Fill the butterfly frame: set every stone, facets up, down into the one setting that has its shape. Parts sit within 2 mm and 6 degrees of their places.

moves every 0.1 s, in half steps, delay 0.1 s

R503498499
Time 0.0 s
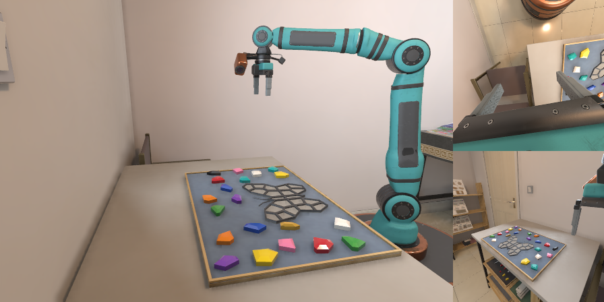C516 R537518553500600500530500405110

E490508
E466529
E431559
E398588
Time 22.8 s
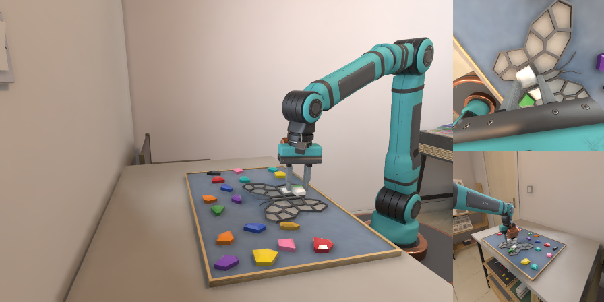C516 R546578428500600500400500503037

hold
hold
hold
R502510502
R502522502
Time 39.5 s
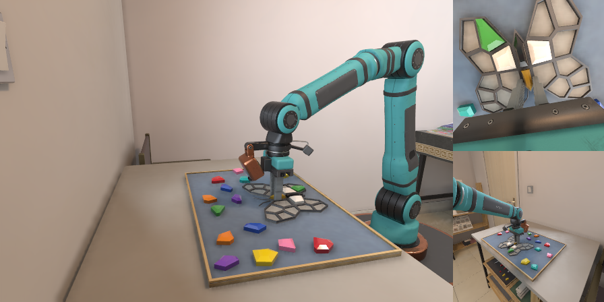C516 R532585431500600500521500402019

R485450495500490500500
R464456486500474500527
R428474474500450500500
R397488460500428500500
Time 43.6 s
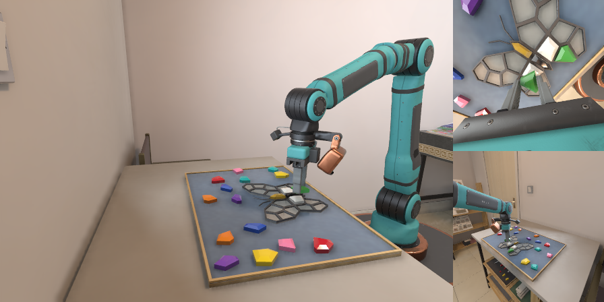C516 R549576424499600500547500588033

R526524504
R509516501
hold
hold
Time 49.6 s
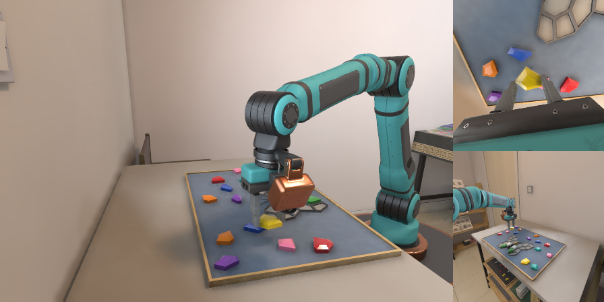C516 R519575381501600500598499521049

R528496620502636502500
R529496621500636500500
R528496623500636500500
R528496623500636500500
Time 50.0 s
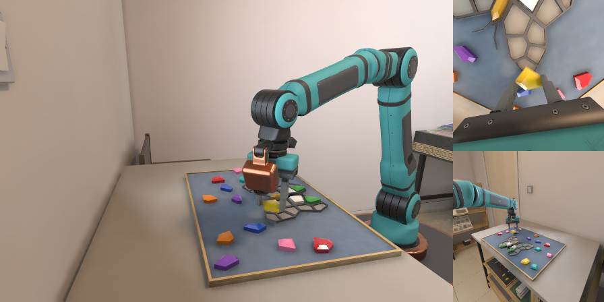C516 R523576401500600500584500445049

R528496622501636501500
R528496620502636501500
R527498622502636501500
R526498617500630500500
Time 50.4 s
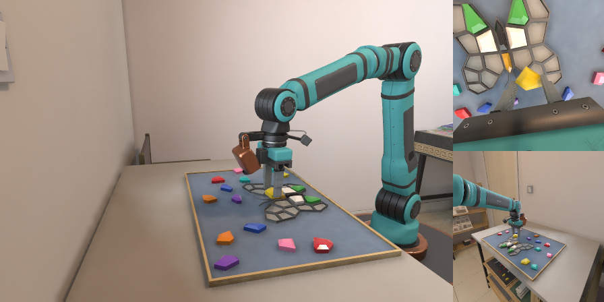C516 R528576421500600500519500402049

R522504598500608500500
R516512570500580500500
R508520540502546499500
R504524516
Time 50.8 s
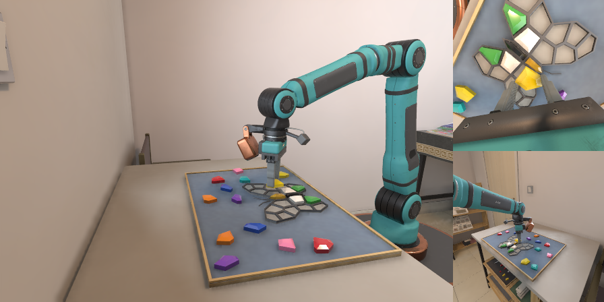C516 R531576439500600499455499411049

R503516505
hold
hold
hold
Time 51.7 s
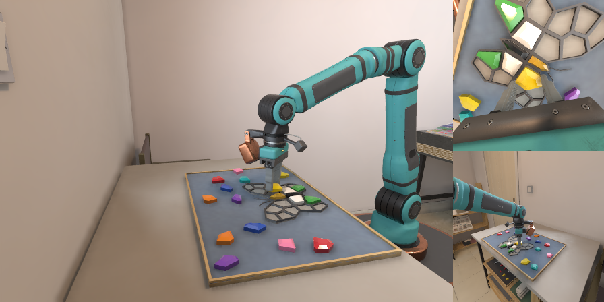C516 R532581440500600500447500415049

hold
R501504502500498500510
R501500502500498500504
R501496502
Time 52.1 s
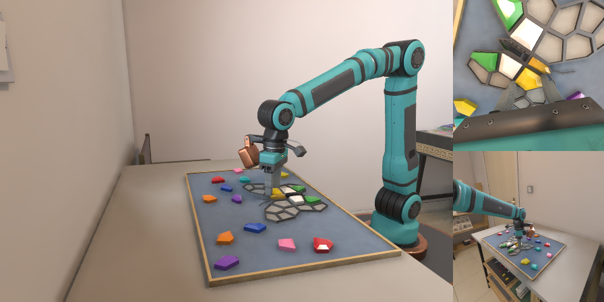C516 R532585441500600500447500415059

R501478502
R499458503
R492450517500494500500
R479458534500486500497
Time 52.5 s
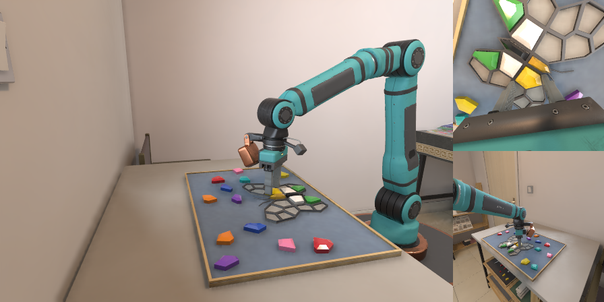C516 R532582441500600500448500415053

R455476569500470500500
R436488597500458500500
R423496617500450500500
R421498620500448500500
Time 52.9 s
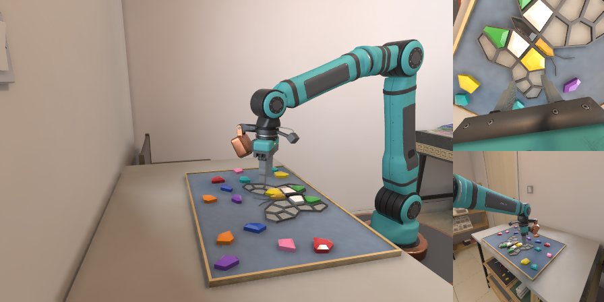C516 R525577450500600500460500408050

R436504601500456500500
R454510575501468502500
R475518541500482502500
R489518518
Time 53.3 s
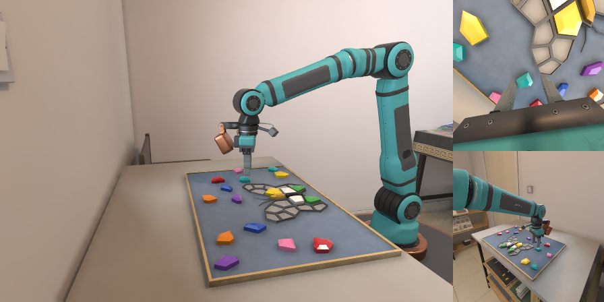C516 R514578467501600500485500401050

R499512504
hold
R502500500
hold
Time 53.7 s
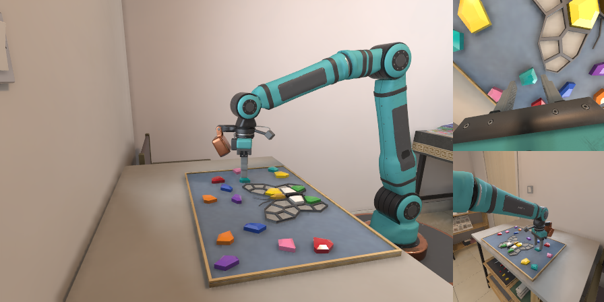C516 R512581469500600500489500401050

hold
R502512500
R502524500
R502528500
R502522502
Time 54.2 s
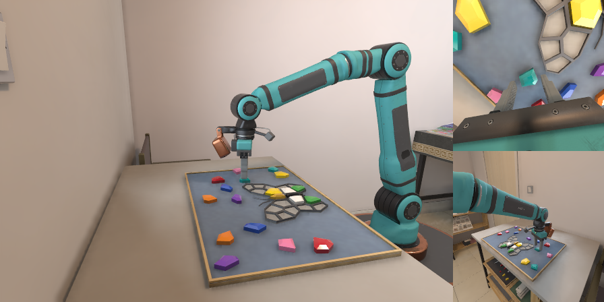C516 R512582469500600500489500401050

hold
R502502502500500500460
R502498500500500500460
R502498500500500500462
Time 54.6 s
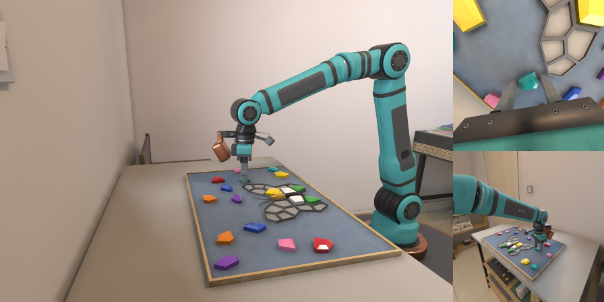C516 R512586470500600500489500401038

hold
R502494500
R502476500
R502456500500498500500
R511442495500484500500
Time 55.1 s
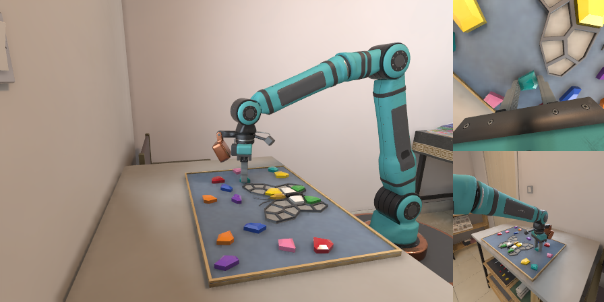C516 R512585470500600500489500401037

R523444487500464500500
R544462476500428500500
R559480464500398500500
R571492457500376500500
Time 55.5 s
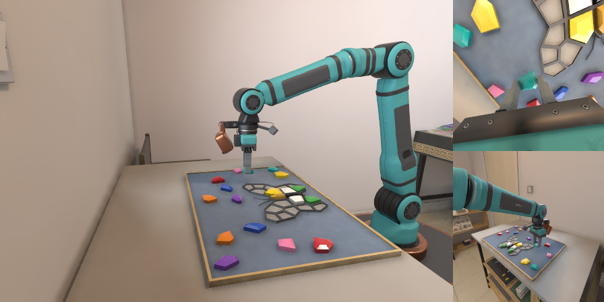C516 R515576468500600500507500400037

R576496454500368500500
R577498455498368499500
R577498456498368499500
R577498456499368499500
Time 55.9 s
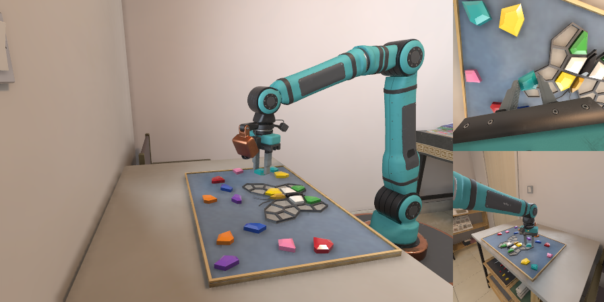C516 R527576460500600500572501431037

R574498457500370500500
R561506465500392500500
R544512475500422498500
R526522487500456498500
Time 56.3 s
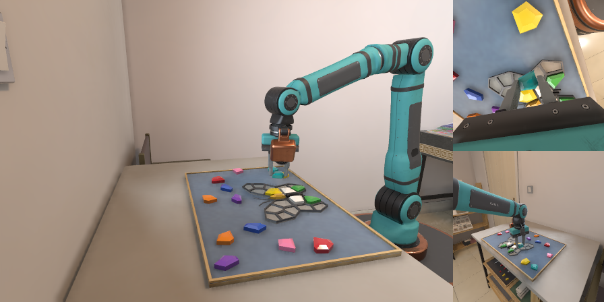C516 R539576453499600500600501498037

R512522495
R504516499
R502508500
hold
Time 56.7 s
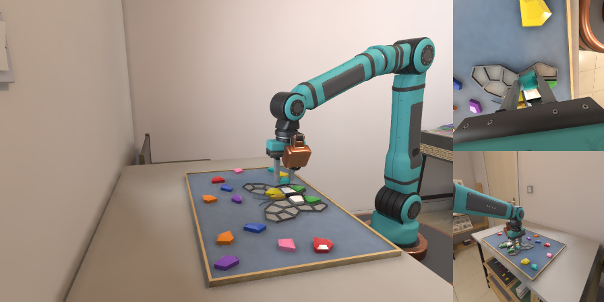C516 R542580451500600500599500517037

hold
hold
R500508500500498500500
R500520500500496500500
R500526500
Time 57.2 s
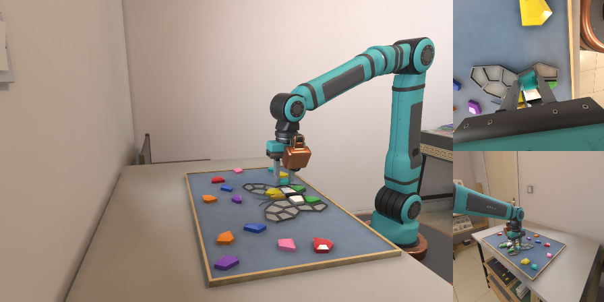C516 R542580451500600500599500517037

R502522500
R502512500
R502504502500500500510
R502504502500500500506
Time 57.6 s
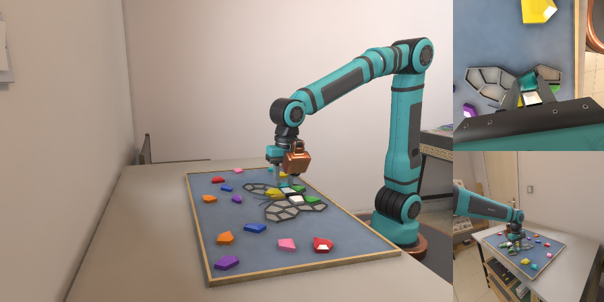C516 R542584451500600500598500519037

hold
R502498500
R502494500
R502476500
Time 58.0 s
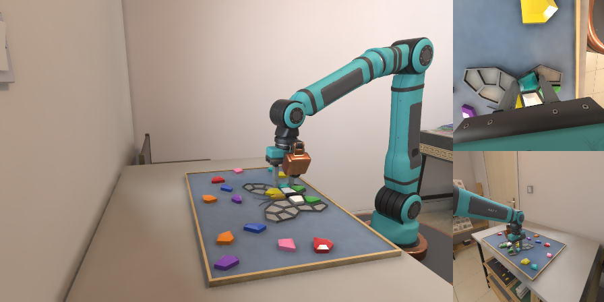C516 R542585451500600500598500519043

R501458504500502500500
R505450519500510500500
R509458540500522500525
R515474578500542500500
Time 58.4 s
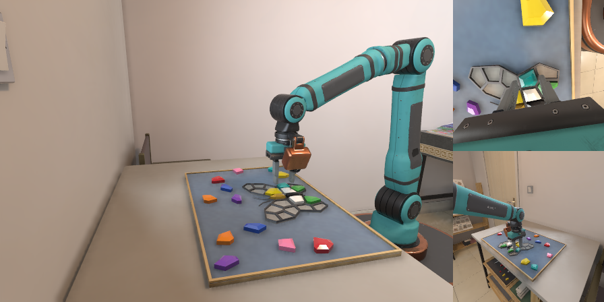C516 R542580452500600500599500517043

R519486610500558500500
R524494632500570500500
R526498636500572500500
R522504614500562502500
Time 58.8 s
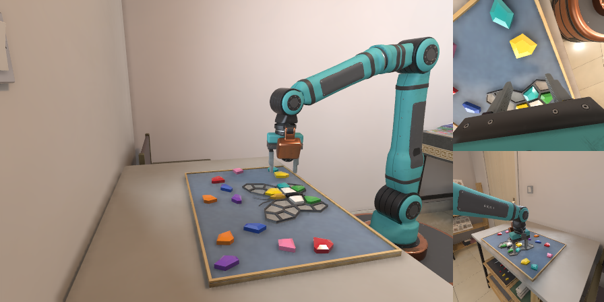C516 R545577467501600500599499488068

R517512584500546502500
R509518547503526501500
R505520522502512499500
R502514505
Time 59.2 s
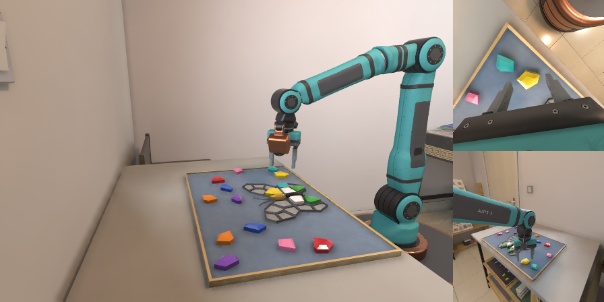C516 R548579483500600499591500459068

hold
hold
hold
hold
hold
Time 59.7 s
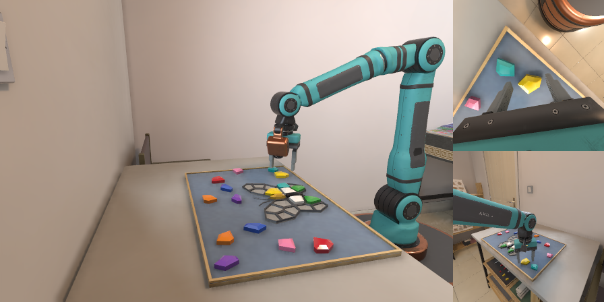C516 R548581484500600500591500458068

R502498499
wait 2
R502512499
R502524499
R503530501
R503522501
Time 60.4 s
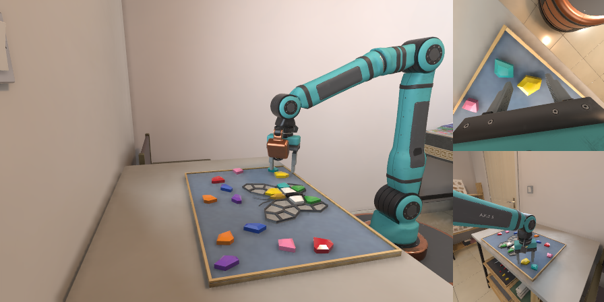C516 R548583484500600500591500458068

R503510501
R502502499500500500460
R502498499500500500460
R502498499500500500460
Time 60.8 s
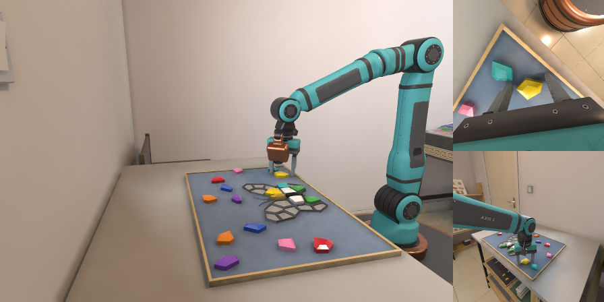C516 R548586484500600500591500458056

R503498501500500500490
R503494501500500500490
R501476502500500500490
R501456497501502502500
R499444487501516502500
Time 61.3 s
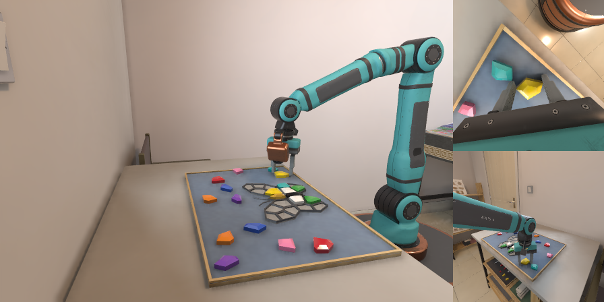C516 R548585484501600500591500458054

R495444471500536500500
R490462449500568500500
R486480427500594500500
R485494413500614500500
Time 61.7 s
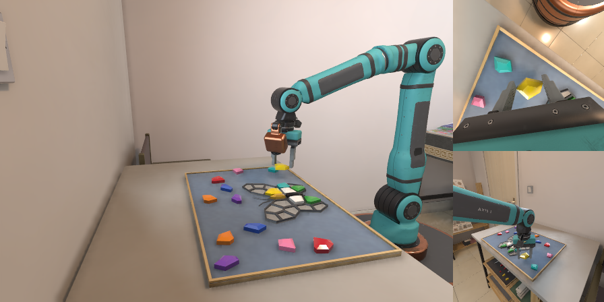C516 R547576480500600500582500442054

R482498406499620501500
R482498407499622502500
R482496406499622502500
R484498406500622500500
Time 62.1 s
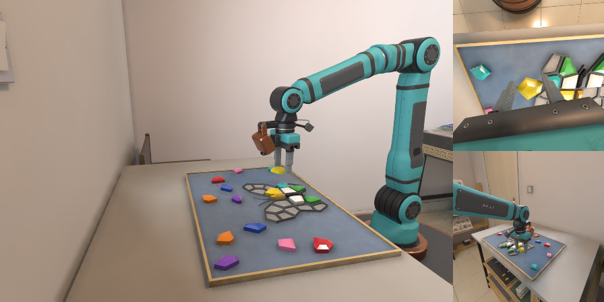C516 R544576465500600500528500404054

R484498406500624500500
R483498407498624500500
R483498407498624500500
R481498407498624501500
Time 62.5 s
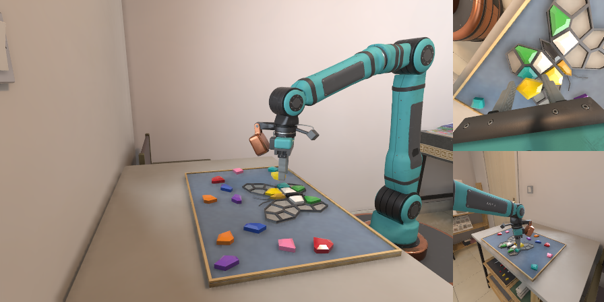C516 R541576449500600501458501409054

R481498403500626500500
R481498403500626500500
R483496401500628500500
R486502413500614500500
